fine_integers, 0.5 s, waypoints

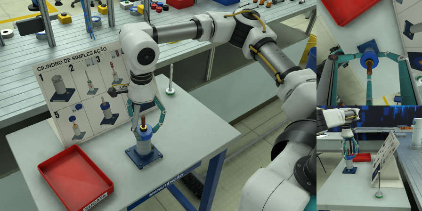R 480 -4 112, 0 0 -100, 51 -86 0, 50, tips 0 -29 197, 26 16 199, -30 17 199. Camera -2 392 742, 55 -53 -64, -68 -74 2
47993,-391,11179,30261,8289,-12,4992,0,-2941,19742,2560,1623,19852,-2958,1746,19867

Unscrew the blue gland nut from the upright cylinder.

47693,-356,11389,19522,24563,20,3509,0,1052,18288,-2547,-1435,17112,2528,-1476,17091
